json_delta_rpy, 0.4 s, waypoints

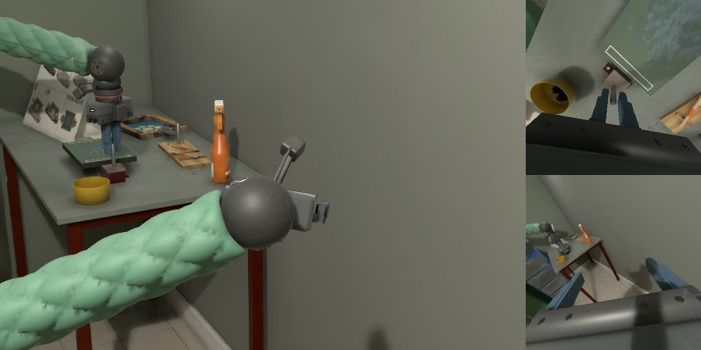R 817 -335 243, 34 90 -27, 91 -39 -13, 110. L 584 542 84, 1 -1 -100, 73 68 0, 18. Base. Camera 584 -1394 639, 18 93 -31, 98 -19 -1

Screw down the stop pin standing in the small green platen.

{"right": {"position": {"x": 0.0, "y": -0.2, "z": 0.0}, "rotation": {"roll": 0.1, "pitch": -0.1, "yaw": 0.0}}, "left": {"position": {"x": 0.2, "y": 0.6, "z": 0.6}, "rotation": {"roll": 0.4, "pitch": -0.2, "yaw": -40.5}, "grip": 0.00}, "base": {"forward": 0.3, "left": -0.4, "turn_left": -0.1}}
